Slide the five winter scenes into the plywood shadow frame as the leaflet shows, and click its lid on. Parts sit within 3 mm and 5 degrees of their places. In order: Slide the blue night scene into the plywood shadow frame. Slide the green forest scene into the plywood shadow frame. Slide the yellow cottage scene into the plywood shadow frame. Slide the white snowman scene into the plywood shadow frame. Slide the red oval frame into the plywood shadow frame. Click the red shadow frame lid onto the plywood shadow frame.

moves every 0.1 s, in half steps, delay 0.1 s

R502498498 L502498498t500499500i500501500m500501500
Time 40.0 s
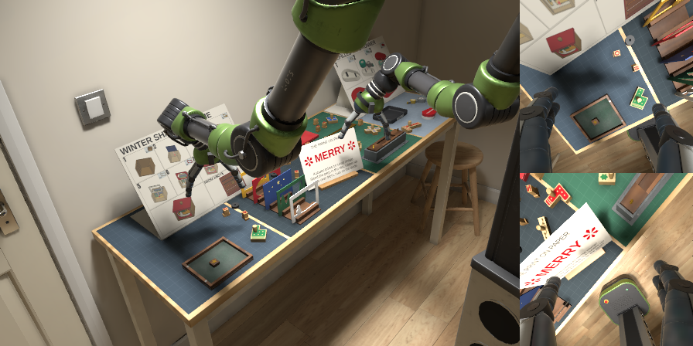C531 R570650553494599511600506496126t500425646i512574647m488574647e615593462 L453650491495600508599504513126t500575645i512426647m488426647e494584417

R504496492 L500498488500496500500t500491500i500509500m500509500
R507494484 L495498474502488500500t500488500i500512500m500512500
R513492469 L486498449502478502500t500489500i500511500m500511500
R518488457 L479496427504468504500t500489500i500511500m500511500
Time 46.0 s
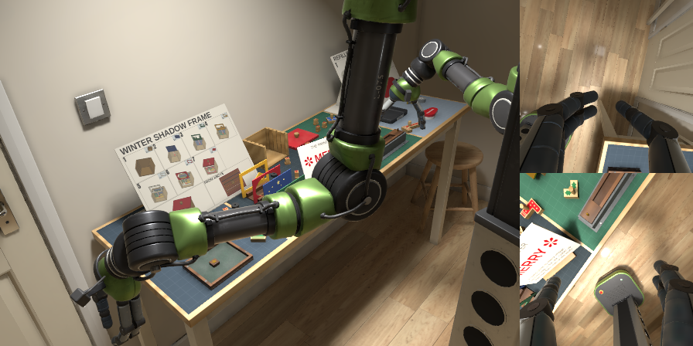C531 R599643555495599511600506494126t500425646i512574647m488574647e636598462 L420646376473595487423487563025t500522646i512480647m488480647e528598401

B535450494
B537447494
B539445493
B540443493
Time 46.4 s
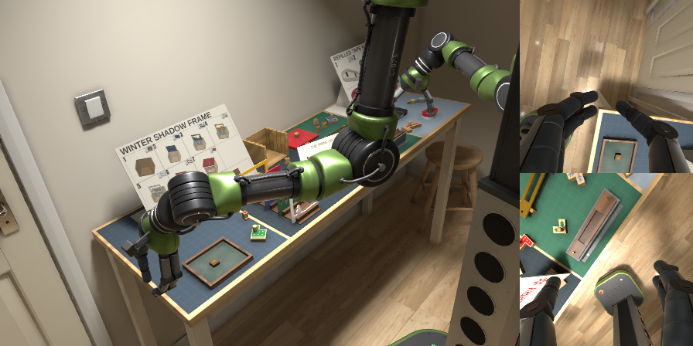C531 R615643580495599512599506492126t500425646i512574647m488574647e650598485 L433646403472595487424487564025t500522646i512480647m488480647e541598426

B541442493
B542441493
B542440492
B541440492
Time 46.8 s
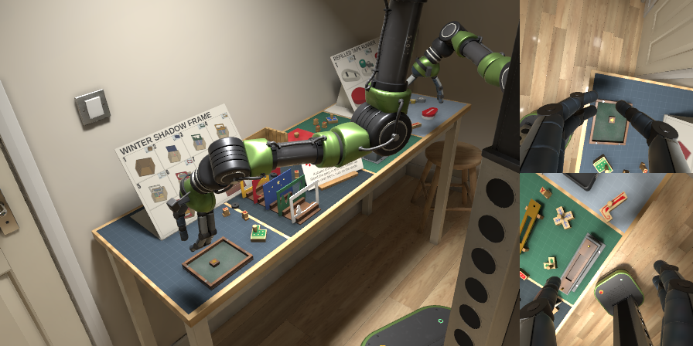C531 R633643607495599512599506490126t500425646i512574647m488574647e666598511 L447646435472595488426487566025t500522646i512480647m488480647e556598454

B541441493
B541443493
B540444493
B538445493
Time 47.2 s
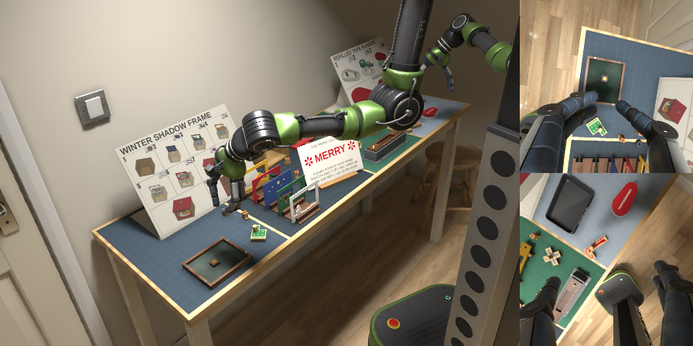C531 R653643634495599512599506487126t500425646i512574647m488574647e683598537 L463646466472595488427487567025t500522646i512480647m488480647e572598483

B536447493
B534451494
B533454494
B531457495
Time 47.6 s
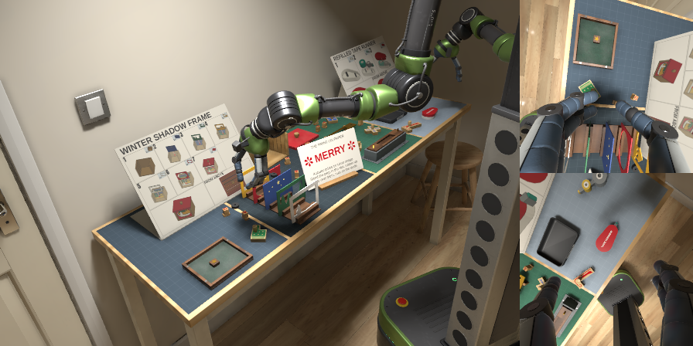C531 R671643657495599512599506485126t500425646i512574647m488574647e699598560 L477646493471595489429487569025t500522646i512480647m488480647e586598509

B528461495
B524465496
B521469496
B518474497
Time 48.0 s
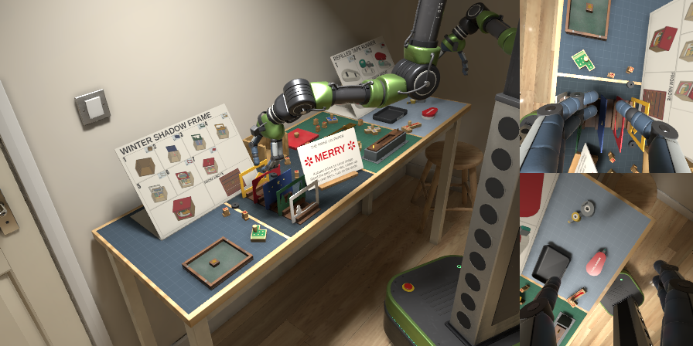C531 R684643675496599512599506484126t500425646i512574647m488574647e711598578 L488646513471595489430487570025t500522646i512480647m488480647e598598528

B515479497
B512483498
B508488499
B505494499
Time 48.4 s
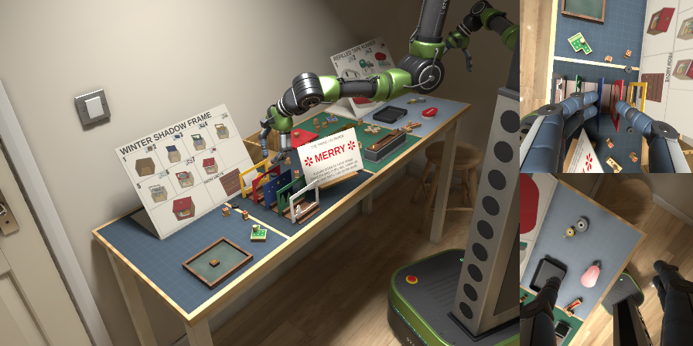C531 R691643683496599512598506483126t500425646i512574647m488574647e718598587 L494646523471595490430487570025t500522646i512480647m488480647e605598538

hold
hold
hold
hold
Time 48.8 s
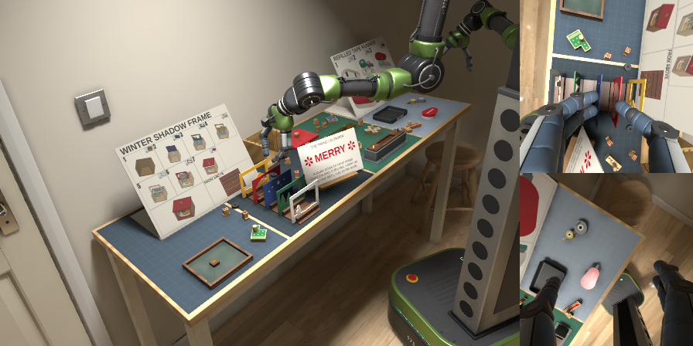C531 R691643684496599512598506483126t500425646i512574647m488574647e719598589 L494646524471595490430487570025t500522646i512480647m488480647e606598540

hold
hold
L504506502502500494500
L506516502501500486500
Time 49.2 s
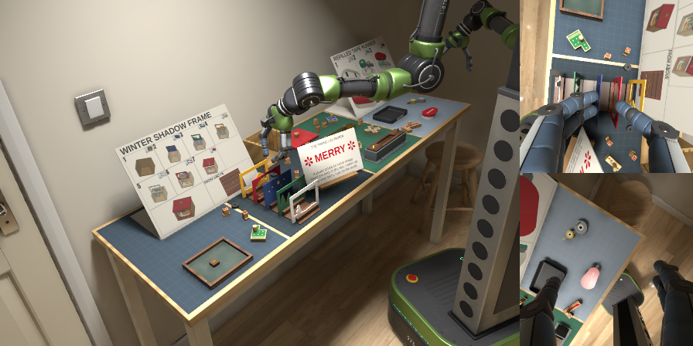C531 R691643684496599512598506483126t500425646i512574647m488574647e719598589 L494646524471595490430487570025t500522646i512480647m488480647e606598540

L506532504503500476500
L510542506505500468500
L510548508506502462500
L510546508506502462500
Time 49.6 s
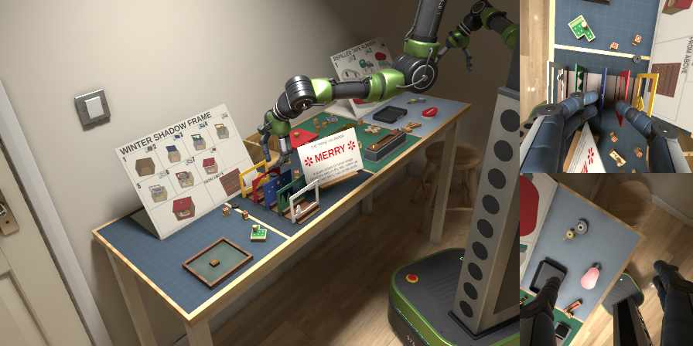C531 R691643684496599512598506483126t500425646i512574647m488574647e719598589 L495652525486599492429496570025t500522646i512480647m488480647e601597539

L510536508505500470500
L508524504503500478500
L506512502
hold
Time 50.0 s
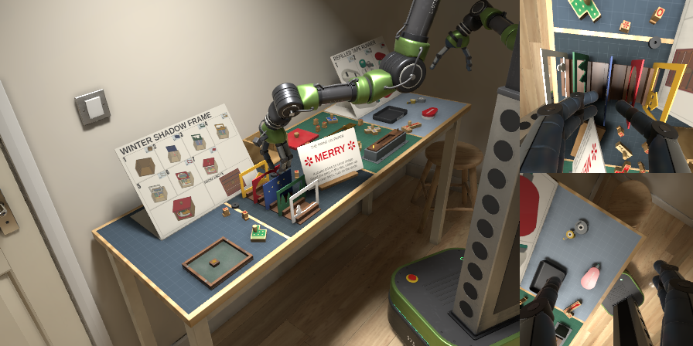C531 R691643684496599512598506483126t500425646i512574647m488574647e719598589 L497659527504600495430506571025t500522646i512480647m488480647e592595537

hold
hold
L496508492t500494500i500505500m500505500
L485518487500502500500
L479526481t500494500i500505500m500505500
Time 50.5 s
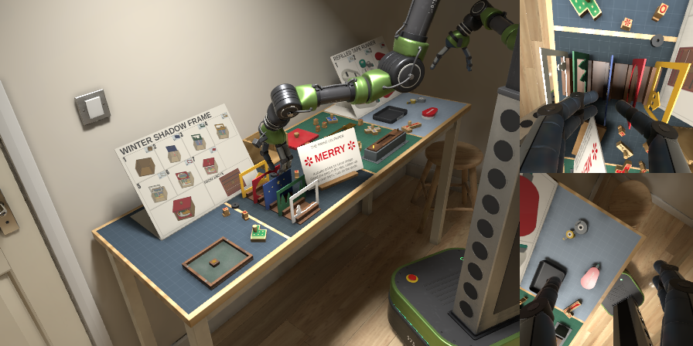C531 R691643684496599512598506483126t500425646i512574647m488574647e719598589 L497659527505600495430507571023t500521646i512481647m488481647e590595537

L479530479t500494500i500505500m500505500
L483530483500502500500t500494500i500505500m500505500
L487526486t500494500i500505500m500505500
L494518492t500494500i500506500m500506500
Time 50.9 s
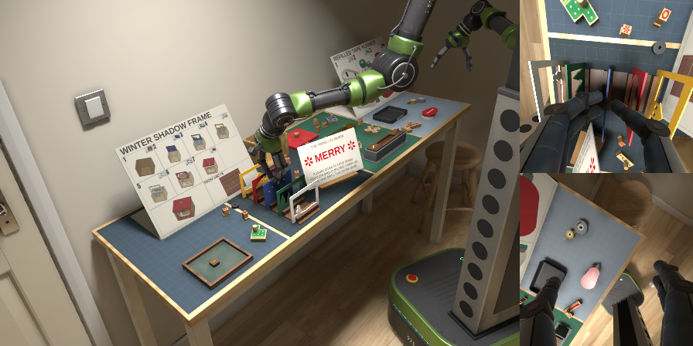C531 R691643684496599512598506483126t500425646i512574647m488574647e719598589 L493665523505600495431507572009t500513646i512487647m488487647e585593535

L498510494t500494500i500505500m500505500
Li500506500m500506500
L502494498t500496497i500503498m500503498
L502476498t500490494i500508496m500508496
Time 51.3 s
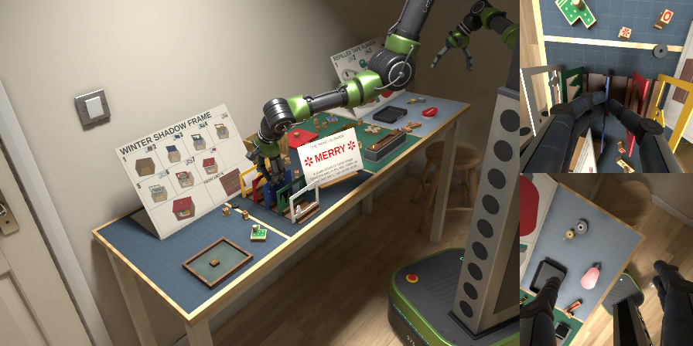C531 R691643684496599512598506483126t500425646i512574647m488574647e719598589 L492667523505600495431507572000t500508647i512491648m488492648e583592534

L502452500t500484490i500512493m500512493
L502418502t500484491i500513494
L500392512m500512494
L497382534
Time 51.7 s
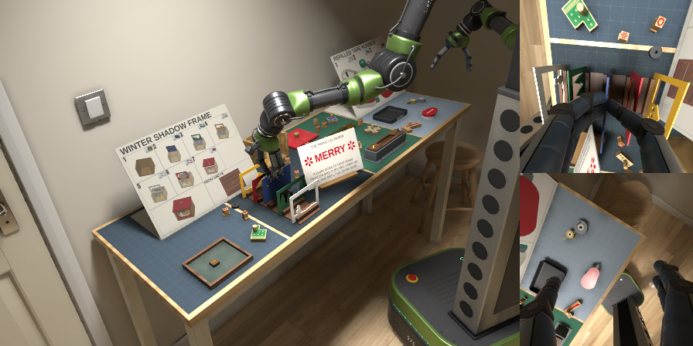C531 R691643684496599512598506483126t500425646i512574647m488574647e719598589 L492660523505600495431507572000t500506644i512492646m488492646e584592535

L494390562
L490418594
L487448617500496498500
L483476631
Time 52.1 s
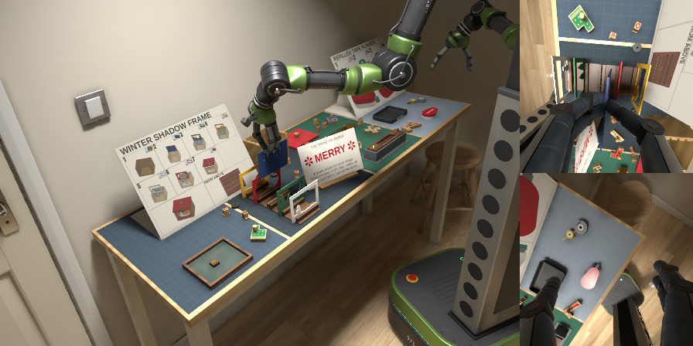C531 R691643684496599512598506483126t500425646i512574647m488574647e719598589 L491642532505600494431507572000t500506644i512492646m488492646e585593537

L483492635500496500500
L483500637500496500500
L483502637
L483502637502496500500
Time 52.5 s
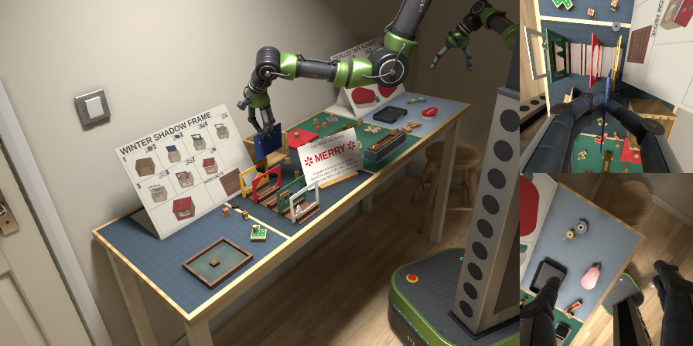C531 R691643684496599512598506483126t500425646i512574647m488574647e719598589 L487639555506600494429509570000t500506644i512492646m488492646e582592544

L483502637502496500500
L484502639500496500500
L486504639
L485502633500498500500
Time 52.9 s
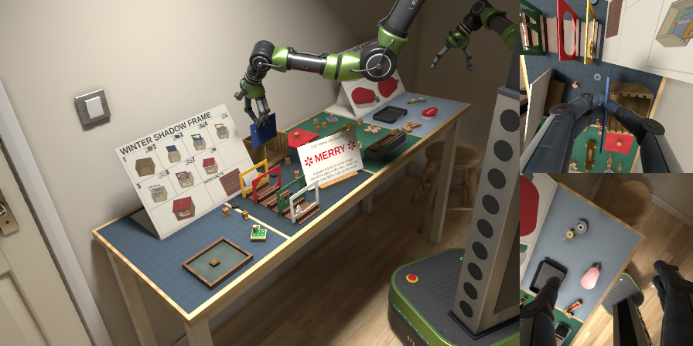C531 R691643684496599512598506483126t500425646i512574647m488574647e719598589 L484640579507600494428509568000t500506644i512492646m488492646e577589552

L487502623
L490500596502496500500
L493500570
L498498538500498502500
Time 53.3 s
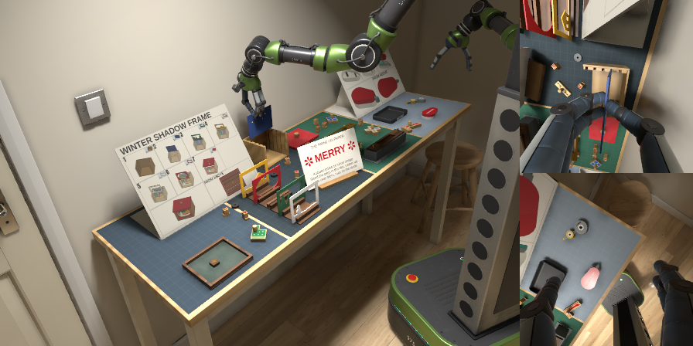C531 R691643684496599512598506483126t500425646i512574647m488574647e719598589 L481641601507600493427510567000t500506644i512492646m488492646e570584561

hold
Lt500486493i500513494m500513494
hold
hold
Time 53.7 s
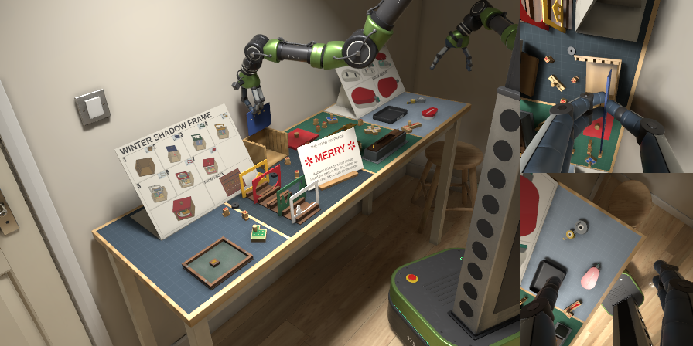C531 R691643684496599512598506483126t500425646i512574647m488574647e719598589 L480641606507600493426510567000t500506644i512492646m488492646e569583564

L496500490502500500500
L489502482
L487502478
L489504482
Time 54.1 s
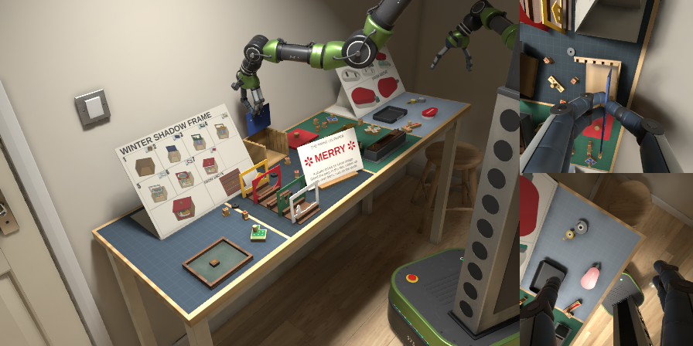C531 R691643684496599512598506483126t500425646i512574647m488574647e719598589 L479642605507600494426509567000t500506644i512492646m488492646e568583563

L494506490
L500508496
L502510498
L504514500
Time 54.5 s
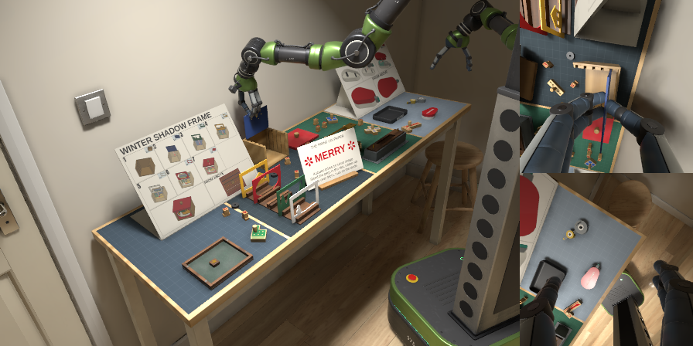C531 R691643684496599512598506483126t500425646i512574647m488574647e719598589 L477643603507600494426509567000t500506644i512492646m488492646e567582563

L504516500
L504516498
L502510498
L502504498
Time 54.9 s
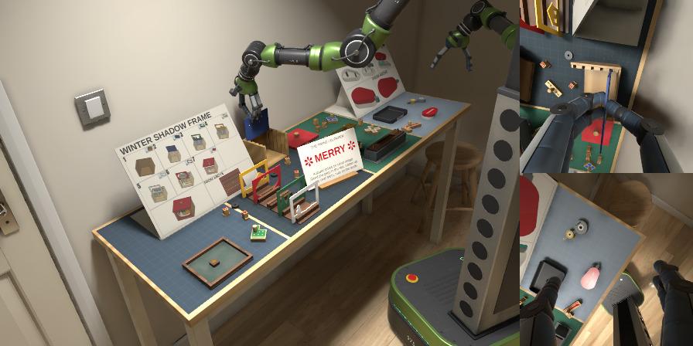C531 R691643684496599512598506483126t500425646i512574647m488574647e719598589 L478646603507600494426509567000t500506644i512492646m488492646e567582563

hold
hold
L504514500504500504500
L506530500508500508500
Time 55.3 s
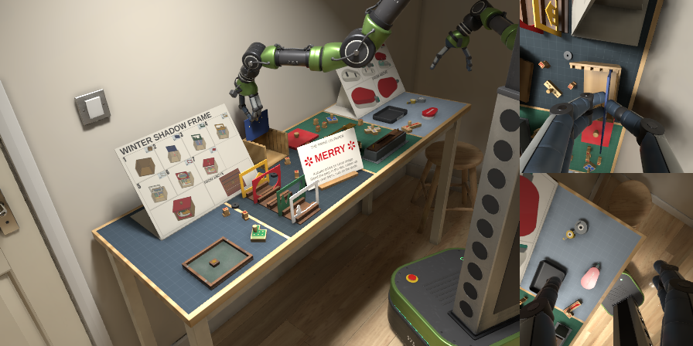C531 R691643684496599512598506483126t500425646i512574647m488574647e719598589 L477647603507600494426509567000t500506644i512492646m488492646e567582563

L508548498515500517500
L508554498523500525500
L508558496529500531500
L508556496531500533500
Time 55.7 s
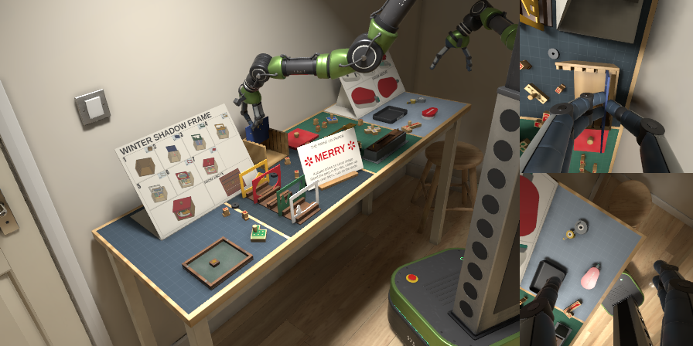C531 R691643684496599512598506483126t500425646i512574647m488574647e719598589 L478655603497600504426495567000t500506645i512492646m488492646e572585560

L508550496531500535500
L508542494527498531500
L506530494519498523500
L504518494511498514500
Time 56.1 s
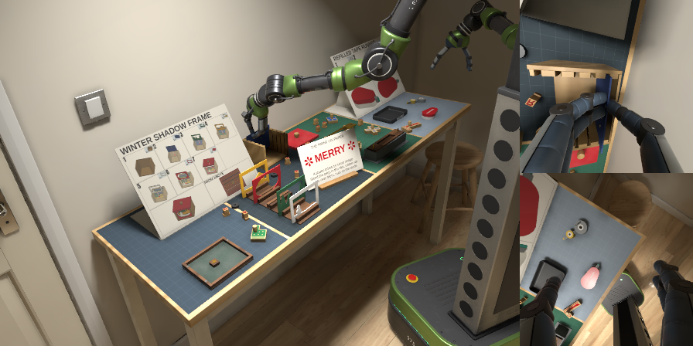C531 R691643684496599512598506483126t500425646i512574647m488574647e719598589 L478664603478595521429470564000t500508645i512493646m488493646e581591555

hold
hold
hold
hold
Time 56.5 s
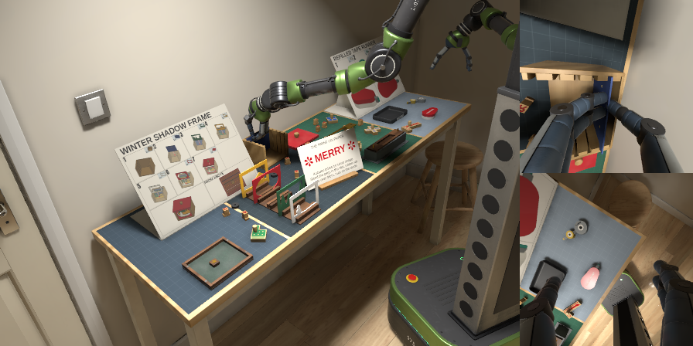C531 R691643684496599512598506483126t500425646i512574647m488574647e719598589 L478666603474594524430465563000t500508645i512493646m488493646e583592554

L504498498502500502500t500492497i500506498m500506498
L504498498504500504500t500499500i500500501m500501500
L506498496506500506500t500501500i500498500m500498500
L506494496506500506500t500502499i500497500m500497500
L508478494t500503499i500496500m500496500
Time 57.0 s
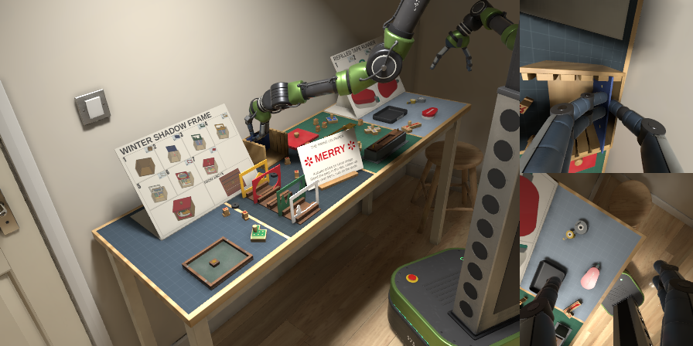C531 R691643684496599512598506483126t500425646i512574647m488574647e719598589 L479666603473593525431463562001t500510646i512493646m488492646e584592553

L510460490t500508499i500492500m500492500
L519442469500500500500t500512499i500490500m500490500
L526436445t500511499i500491500
L535452413498500498500t500505500m500495501
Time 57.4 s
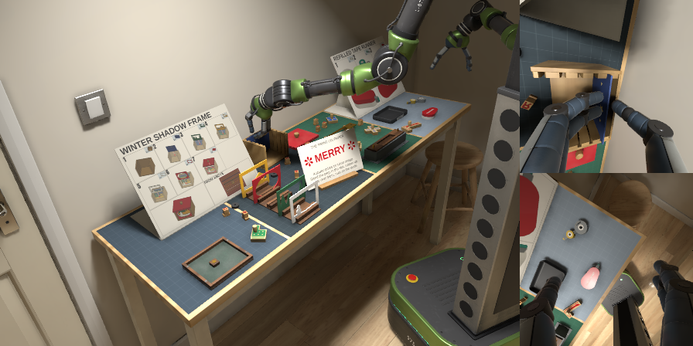C531 R691643684496599512598506483126t500425646i512574647m488574647e719598589 L480660601471592527432461562016t500518645i512485646m488485646e588594551

L538474390496502496500t500500501m500497501
L539492378496502494500
L537500376496502494500
L537502376496500496500t500499500
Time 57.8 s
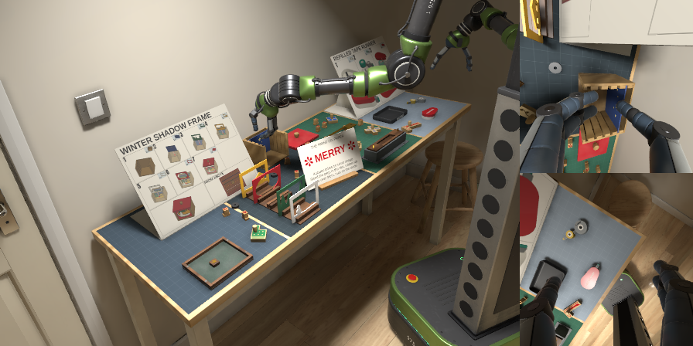C531 R691643684496599512598506483126t500425646i512574647m488574647e719598589 L486654584473593525431463563026t500523646i512480646m488480647e598597546

L539502376494500496500
L539502376494500496500
L539500376494502494500
L539500376492502492500
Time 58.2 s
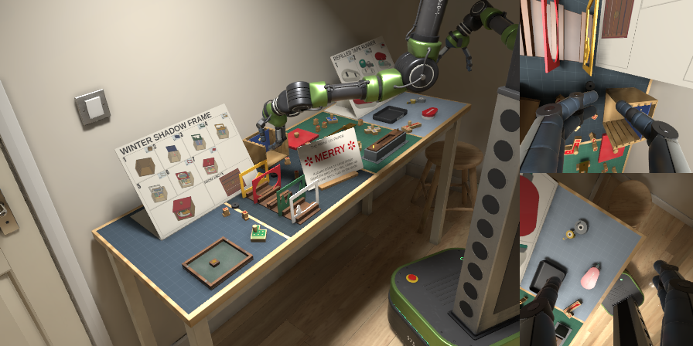C531 R691643684496599512598506483126t500425646i512574647m488574647e719598589 L493655562475594523431466564025t500522646i512480646m488480647e604598543

L537500376487504486500
L535502380481504481500
L532502387475506473500
L528504399469506469500
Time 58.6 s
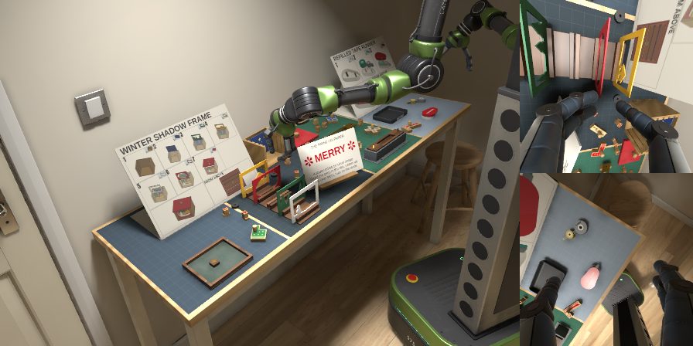C531 R691643684496599512598506483126t500425646i512574647m488574647e719598589 L499655541482597517430475567025t500522646i512480646m488480647e605598540

L524506411469508469500
L523510419473506473500
L521516425479504479500
L520522441
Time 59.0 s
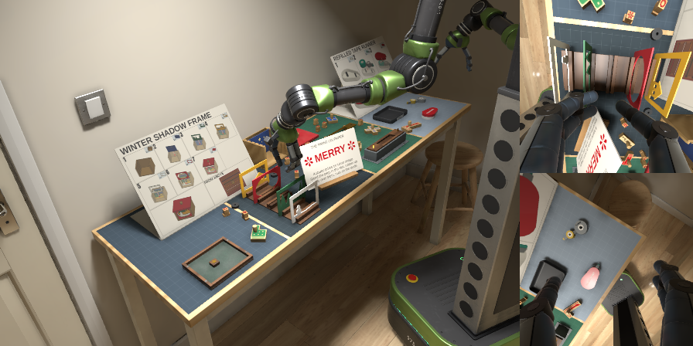C531 R691643684496599512598506483126t500425646i512574647m488574647e719598589 L504657524499600501431499572025t500522646i512480646m488480647e599597537

L514524459494502494500
L509518480
hold
hold
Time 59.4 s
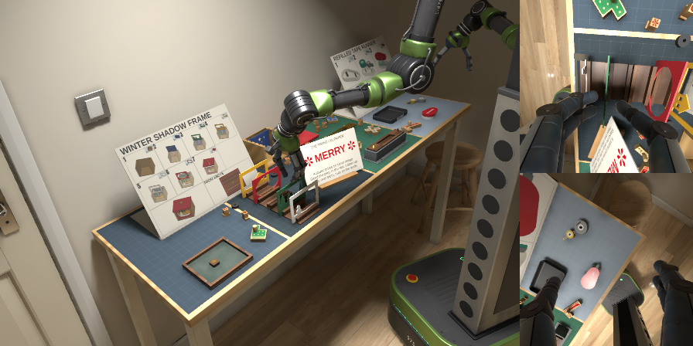C531 R691643684496599512598506483126t500425646i512574647m488574647e719598589 L507661516505600496432507573025t500522646i512480646m488480647e597596536

hold
L496506492t500495500i500503501m500504500
L487512484500498500500t500494500i500504501m500505500
L481520481t500494500i500505500m500505500
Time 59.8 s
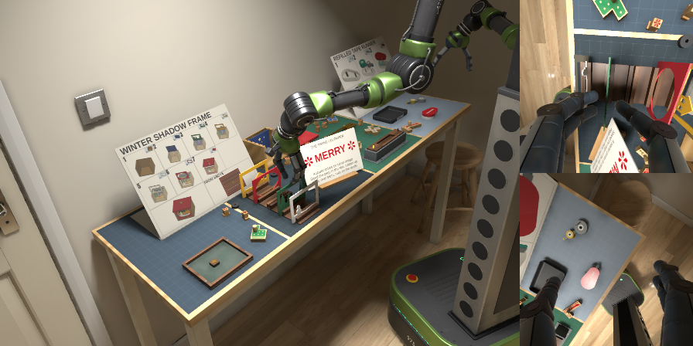C531 R691643684496599512598506483126t500425646i512574647m488574647e719598589 L506662516505600495432507573022t500519646i512481647m488481647e596596535

L481522481500498502500t500494500i500506500m500505500
L485524483t500494500i500506500m500505500
L489520486t500494500i500506500m500505500
L494512492t500494500i500506500m500505500
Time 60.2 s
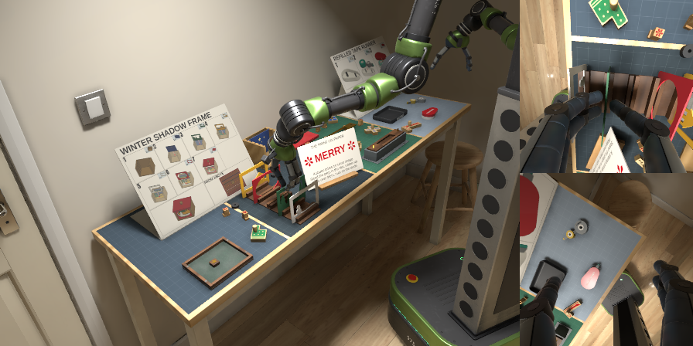C531 R691643684496599512598506483126t500425646i512574647m488574647e719598589 L503666512505600495431507572008t500512646i512487647m488487647e592595534

L498508496t500494500i500506500m500505500
Li500506500m500506500
L502494498t500498499i500502499m500503499
L504478498t500493496i500506497m500505497
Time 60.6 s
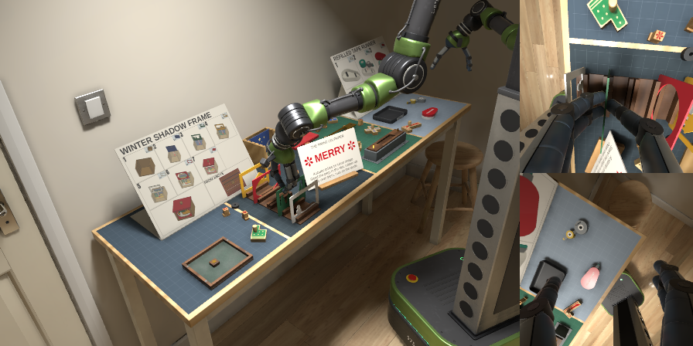C531 R691643684496599512598506483126t500425646i512574647m488574647e719598589 L502667512504600495431506572000t500508646i512492648m488491647e591594533

L502458498t500486492i500511494m500509495
L500428498t500482490i500514493m500513494
L500402502
L494384512t500484492
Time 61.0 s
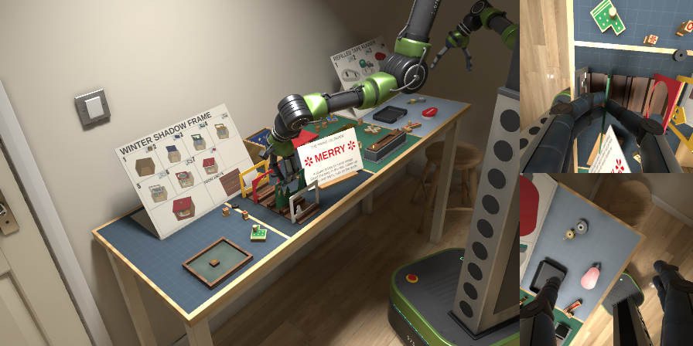C531 R691643684496599512598506483126t500425646i512574647m488574647e719598589 L502659512504600495431506572000t500506645i512492647m488492646e592595533

L485380525
L468396547500498498500
L453418568
L444448590500498498500
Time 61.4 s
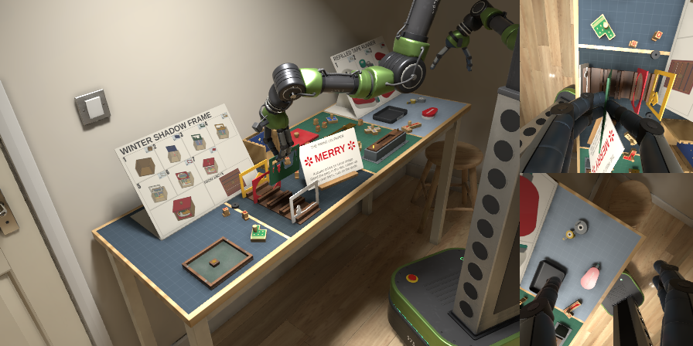C531 R691643684496599512598506483126t500425646i512574647m488574647e719598589 L498640517504600495431507572000t500506645i512492647m488492646e590594534

L444470604
L453486616500498500500
L463494622500498500500
L471498625500496500500
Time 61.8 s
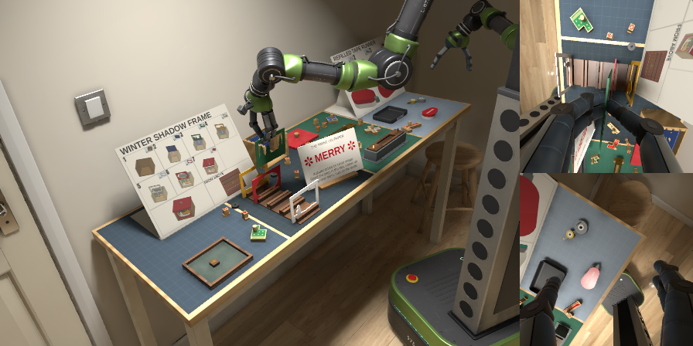C531 R691643684496599512598506483126t500425646i512574647m488574647e719598589 L488635536506600495430508571000t500506645i512492647m488492646e583592537

L479502627
L487506627500496500500
L491510628
L497512628
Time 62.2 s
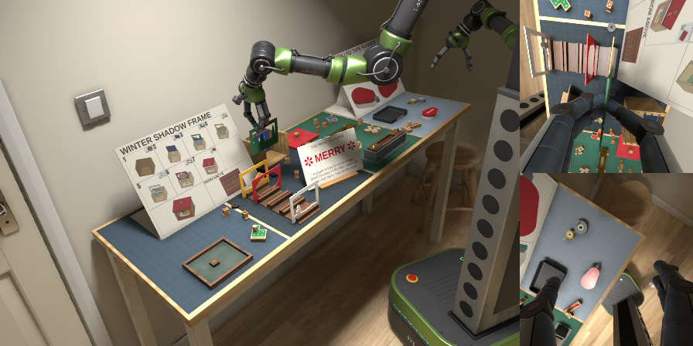C531 R691643684496599512598506483126t500425646i512574647m488574647e719598589 L484636558506600494428509569000t500506645i512492647m488492646e579591544

L499514628500498502500
L501514628500498502500
L501514626500498500500
L503512620500498500500
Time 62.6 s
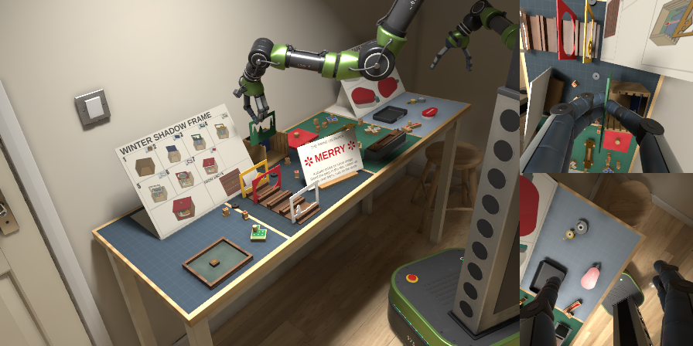C531 R691643684496599512598506483126t500425646i512574647m488574647e719598589 L483639581506600494428509568000t500506645i512492647m488492646e577589551

L502512610
L502508588
L502506562502498500500
L501502532
